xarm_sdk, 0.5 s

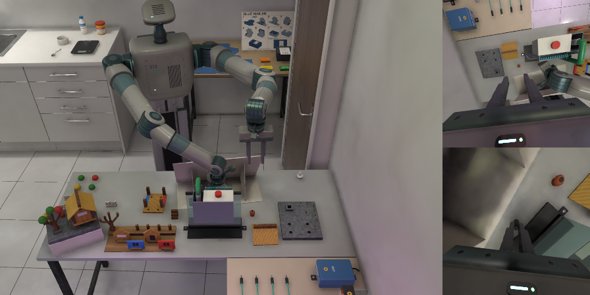R 661 119 49, 0 -1 -100, 97 25 0, 13. L 770 257 398, -3 4 -100, -27 -96 -3, 42. Base. Camera 1949 -186 1491, -75 19 -63, 26 96 -2
right.set_servo_cartesian([660.7, 119.5, 49.3, 180.0, 0.3, 104.2])
right.set_gripper_position(83)
left.set_servo_cartesian([770.1, 256.8, 398.4, -178.0, 2.2, -15.4])
left.set_gripper_position(281)
base.move(0.0, 0.0, 0.0)

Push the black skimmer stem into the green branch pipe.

right.set_servo_cartesian([659.9, 119.1, 121.9, 180.8, -0.3, 103.5])
right.set_gripper_position(0)
left.set_servo_cartesian([770.1, 256.7, 398.6, -177.9, 2.2, -15.3])
base.move(-0.1, 0.0, 0.0)
